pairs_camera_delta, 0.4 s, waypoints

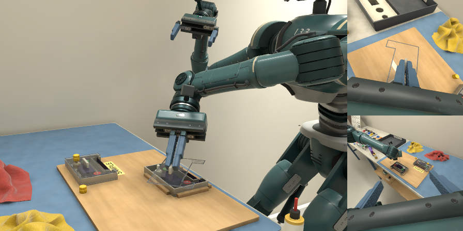R 56 -240 1095, -28 65 -71, -96 -21 19, 110. L -2 100 726, -19 81 -55, -97 -7 24, 5. Base. Camera 350, 1 -97 -23

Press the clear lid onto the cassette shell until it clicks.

R: position x=+0 y=+0 z=+0 rotation rx=+0.0 ry=+0.0 rz=+0.0 | L: position x=-1 y=-10 z=+47 rotation rx=+0.4 ry=-24.3 rz=-5.8 grip=-5
